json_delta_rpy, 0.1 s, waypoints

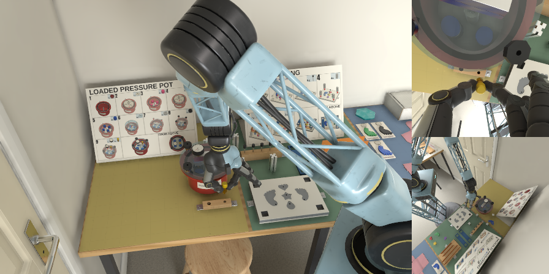R 542 -156 98, -4 -5 -100, -64 -76 7, 7, tips 0 -17 175, 30 106 171, 0 14 177, -30 107 171. Camera 137 536 974, 43 -64 -64, -85 -53 -4

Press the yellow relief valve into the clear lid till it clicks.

{"arm": {"position": {"x": 5.3, "y": -8.5, "z": 60.0}, "rotation": {"roll": 0.0, "pitch": 0.3, "yaw": 5.1}, "grip": 0.00, "thumb": {"thumb_x": 0.0, "thumb_y": 16.3, "thumb_z": -7.6}, "index": {"index_x": 0.0, "index_y": -5.9, "index_z": 2.9}, "middle": {"middle_x": 0.0, "middle_y": -27.4, "middle_z": -13.9}, "ring": {"ring_x": 0.0, "ring_y": -1.8, "ring_z": 0.7}}}
